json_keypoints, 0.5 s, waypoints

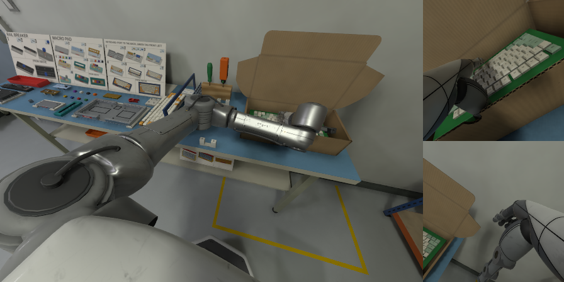R 727 -333 406, 17 4 -98, 96 20 17, 104, tips 9 -10 133, 25 112 135, 6 113 135, -11 113 131. L 687 -64 25, 10 2 -99, -97 -20 -11, 104, tips 11 -5 136, 29 -156 104, 4 -165 110, -19 -156 105. Base. Camera 127 33 481, 60 30 -74, 45 -89 0
{"right": {"points": [706.8, -337.4, 524.4, 667.6, -345.5, 395.5, 786.8, -320.7, 417.0], "thumb": [8.7, -10.1, 133.0], "index": [24.9, 112.4, 134.9], "middle": [6.5, 112.8, 135.3], "ring": [-11.4, 113.2, 131.3]}, "left": {"points": [674.8, -66.8, 143.9, 627.1, -76.7, 18.0, 747.5, -51.6, 31.2], "thumb": [10.9, -5.1, 136.0], "index": [29.1, -156.0, 103.8], "middle": [4.5, -165.4, 110.1], "ring": [-18.5, -155.9, 105.4]}, "base": [0.0, 0.0, 0.000]}

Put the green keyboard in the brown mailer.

{"right": {"points": [706.8, -337.2, 524.5, 667.5, -345.5, 395.6, 786.7, -320.6, 417.1], "thumb": [8.8, -9.9, 133.1], "index": [24.9, 112.2, 134.9], "middle": [6.5, 112.7, 135.4], "ring": [-11.4, 113.0, 131.4]}, "left": {"points": [682.5, -65.3, 170.5, 634.6, -75.0, 44.6, 755.1, -50.1, 57.7], "thumb": [10.0, -0.8, 134.7], "index": [29.0, -156.4, 103.6], "middle": [4.4, -165.4, 110.2], "ring": [-18.6, -155.9, 105.3]}}
